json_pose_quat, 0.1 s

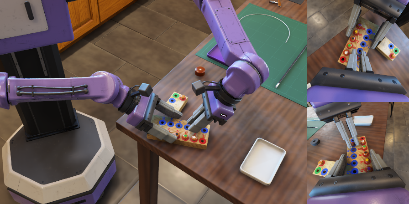R 496 352 829, 46 73 -49, 85 -53 0, 69. L 515 403 838, -13 -48 -86, -96 28 -1, 13. Camera 1019 105 1564, -63 23 -74, 33 94 1
{"right": {"position": [0.496, 0.352, 0.829], "rotation": [0.242, -0.757, -0.418, -0.441], "gripper": 0.069}, "left": {"position": [0.515, 0.403, 0.838], "rotation": [0.206, 0.580, -0.772, 0.158], "gripper": 0.013}}

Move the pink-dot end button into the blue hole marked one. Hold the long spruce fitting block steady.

{"right": {"position": [0.496, 0.352, 0.825], "rotation": [0.240, -0.759, -0.419, -0.437], "gripper": 0.059}, "left": {"position": [0.515, 0.403, 0.839], "rotation": [0.207, 0.580, -0.772, 0.157], "gripper": 0.000}}
